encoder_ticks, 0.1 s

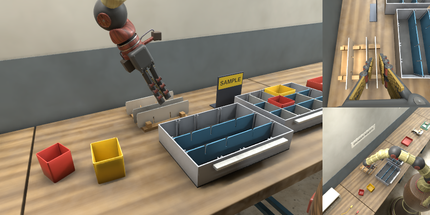R joints -8 48 17 79 -36 49 -47, 674 -33 110, -6 -45 -89, -99 13 0, 18. Torso joints 400. Camera 142 322 369, 75 -50 -43, -57 -82 -5
1958,2596,2244,2951,1640,2602,1510,18,400

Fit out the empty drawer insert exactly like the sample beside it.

1958,2602,2246,2948,1637,2598,1513,18,400
